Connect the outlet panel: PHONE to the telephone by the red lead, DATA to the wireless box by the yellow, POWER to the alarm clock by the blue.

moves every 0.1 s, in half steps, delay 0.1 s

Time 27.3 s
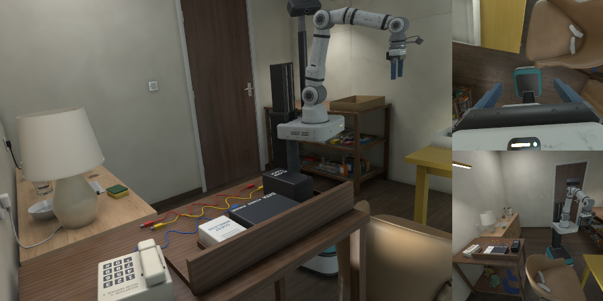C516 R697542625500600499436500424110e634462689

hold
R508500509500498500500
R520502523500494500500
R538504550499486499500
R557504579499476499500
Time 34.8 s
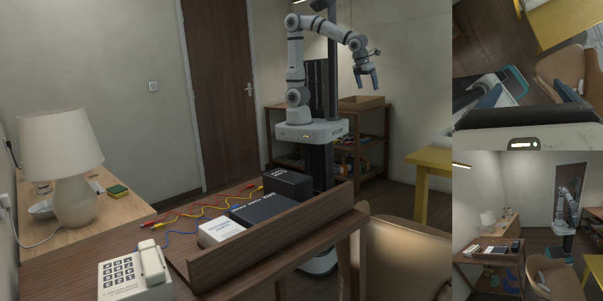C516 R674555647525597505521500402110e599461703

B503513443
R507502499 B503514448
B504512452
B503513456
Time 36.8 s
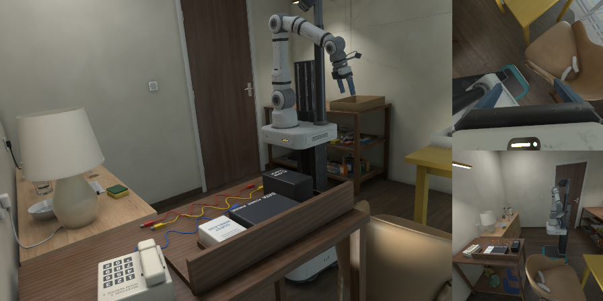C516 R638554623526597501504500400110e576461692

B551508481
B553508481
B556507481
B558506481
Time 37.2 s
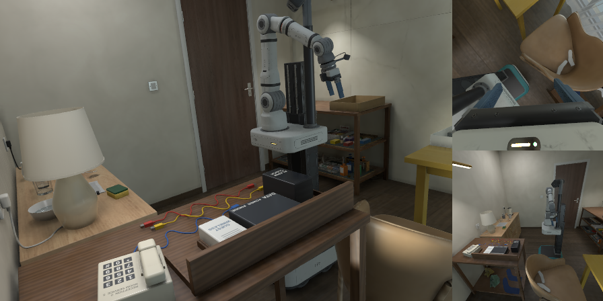C516 R620554612526597501504500400110e558461681

B560505481
B562504481
B563503481
R499500499 B564502481
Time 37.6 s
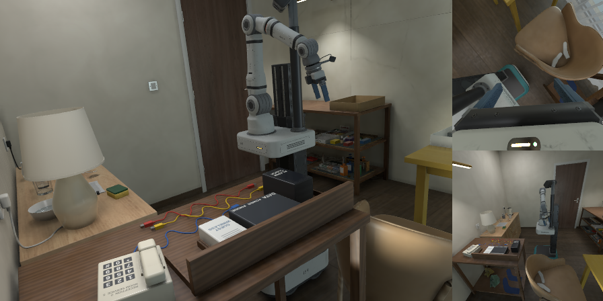C516 R600554598526597501504500400110e538461668

B564502481
B565501481
B565500481
B564499481
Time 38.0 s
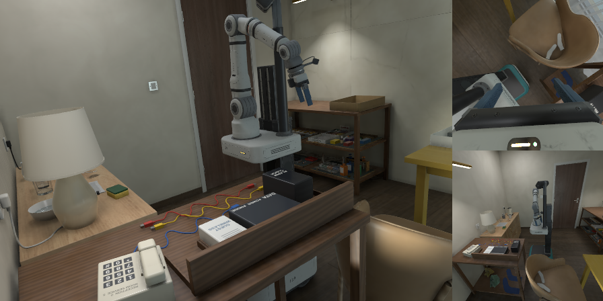C516 R578554583526597501504500400110e516461653

B563498482
B562498483
B561498485
B559497487
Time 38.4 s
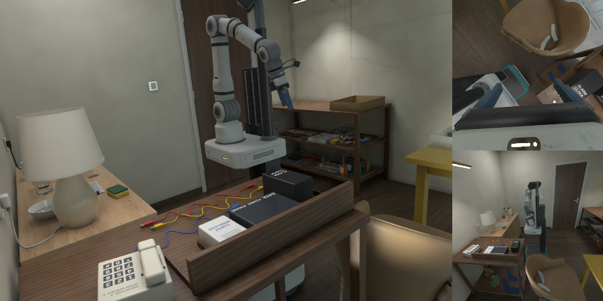C516 R555554569526597501503500400110e494461639

B557497488
B555497490
R501500501 B552497492
B549497494
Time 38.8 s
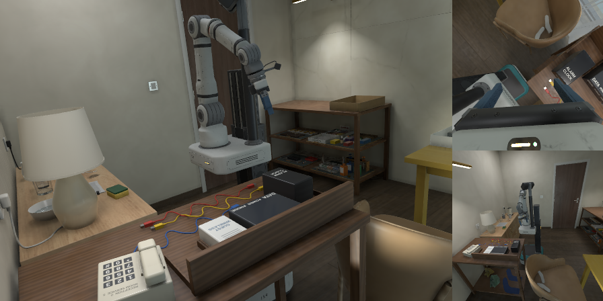C516 R534554556526597500502500400110e474461627

B546497496
B543497498
B539497501
B535497503
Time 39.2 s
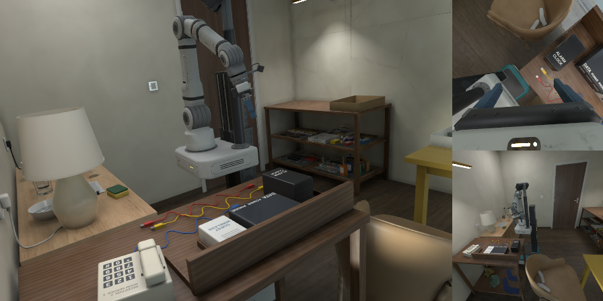C516 R517554546526597500500500400110e458461617

B531497504
B527497505
B523497506
B519497506
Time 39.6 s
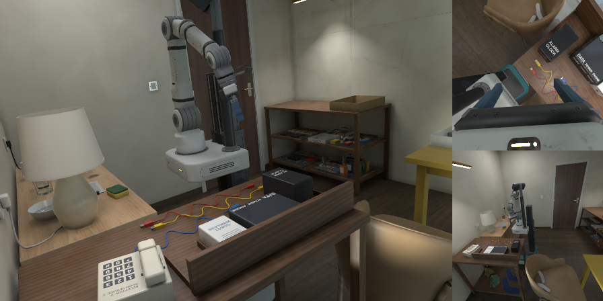C516 R507554539526597500500500400110e446461611

B514497506
B509497506
hold
hold
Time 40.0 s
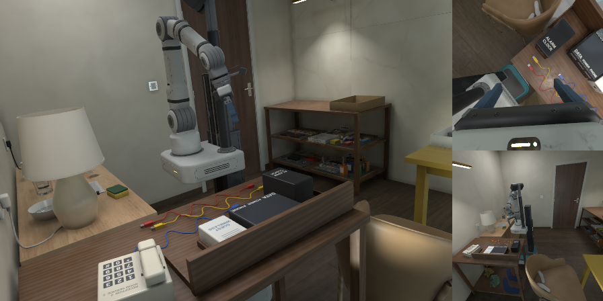C516 R502554537526597500500500400110e441461608

hold
hold
hold
B500500500
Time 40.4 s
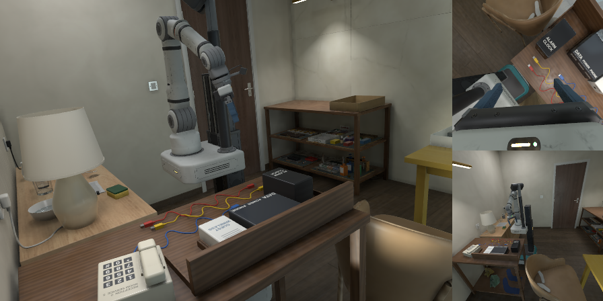C516 R502554537526597500500500400110e441461607

R500506500e500506500
R500520500e500520500
R500536500e500536500
R500550500e501544499
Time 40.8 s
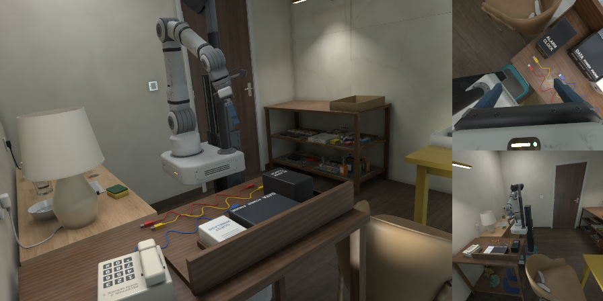C516 R502557537526597500500500400110e441462607

R500556500e503546497
R500552500e503546497
R500546500e500546500
R500542500e499546501
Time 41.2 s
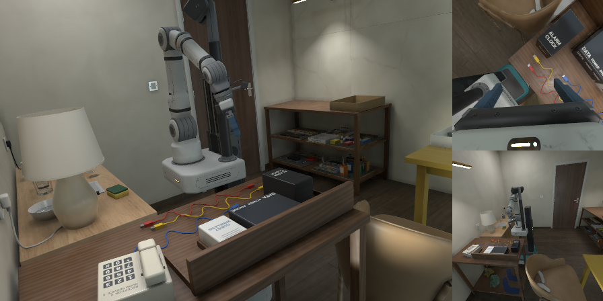C516 R503568537526597500500500400110e441471607

R500544500e499546501
R500542500e499546501
R499532501e497544506
R500516500e497528506
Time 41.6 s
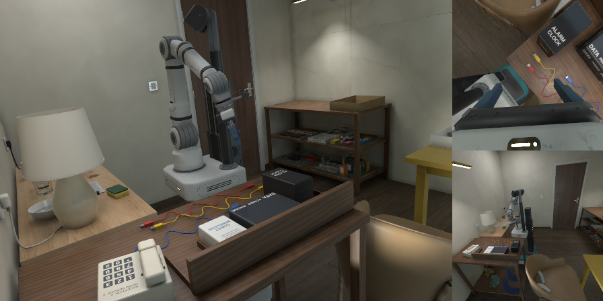C516 R503577537526597500500500400110e441481607

hold
hold
hold
hold
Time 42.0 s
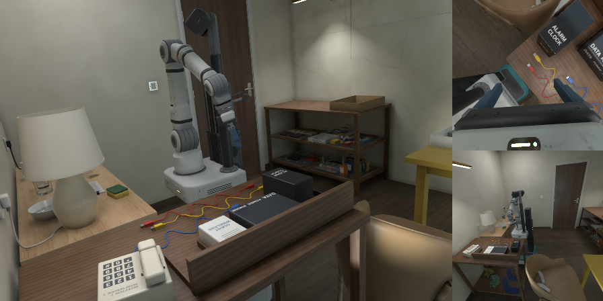C516 R503578537526597500500500400110e441484607

R501510496500492500460
R507522490500482500460
R512552483500466500460
R514580480500454500460
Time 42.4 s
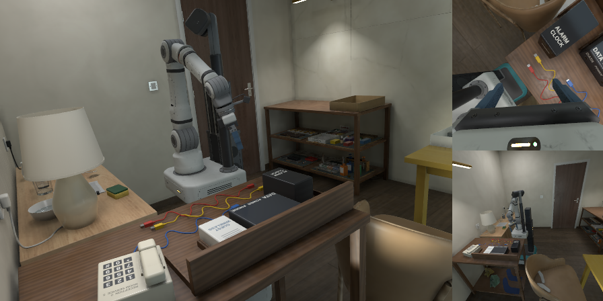C516 R503581536525597502509500400100e442484605

R513602482501446499460
R513606485501446499460
R509600489500456500460
R504586493499468499465
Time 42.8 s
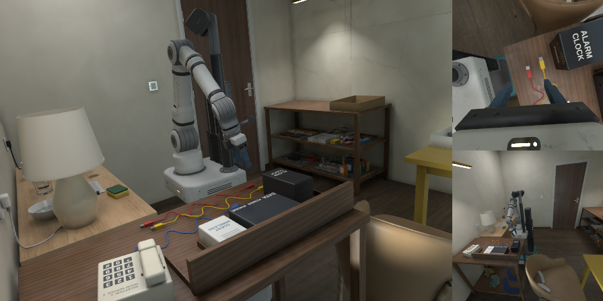C516 R506601532523597512544501410064e453487589

R503562497499482499500
R500538500
R500518500
hold
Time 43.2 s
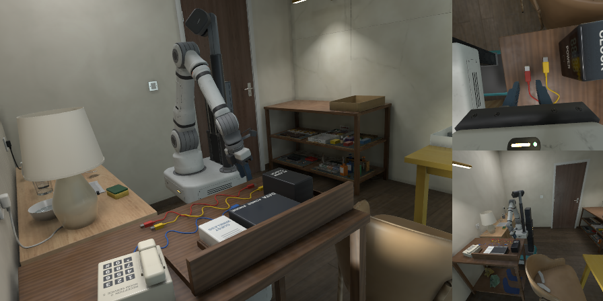C516 R507613531522597514554500416034e459491579

hold
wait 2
R506512503
R513526507
R514538509501498501500
